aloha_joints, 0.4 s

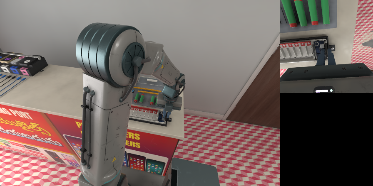R joints 94 16 -21 119 8 47 -29, -95 -384 34, 0 0 -100, -100 0 0, 8. Torso joints 563. Base. Head -77 42. Camera -58 69 584, 16 -72 -68, -98 -22 0
[1.643, 0.282, -0.359, 2.070, 0.134, 0.816, -0.513, 0.07, 0.563, 0.000, 0.000, 0.000, -1.351, 0.742]

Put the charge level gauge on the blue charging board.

[1.542, 0.271, -0.385, 2.003, 0.130, 0.895, -0.223, 0.08, 0.563, 0.000, 0.000, 0.000, -1.350, 0.742]
